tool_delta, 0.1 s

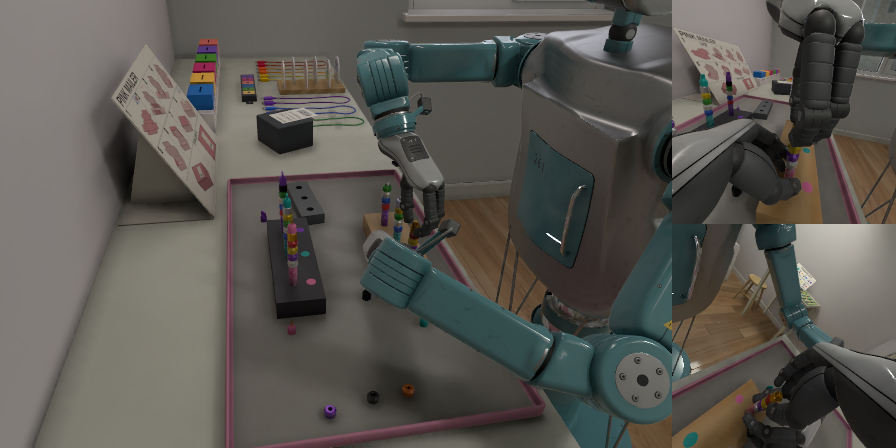R 136 405 649, 1 100 0, 44 0 -90, 23, tips 15 28 124, 24 66 125, 7 67 125. L 133 483 646, 57 67 48, 64 1 -77, 19, tips 15 -30 124, 24 -64 126, 6 -64 125. Base. Camera 547, 1 54 84, 100 -3 0

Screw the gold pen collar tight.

R500500507500500492499t500500500i500500500m500499500 L500500500500500500492t500496500i500506500m500505500 B500500500
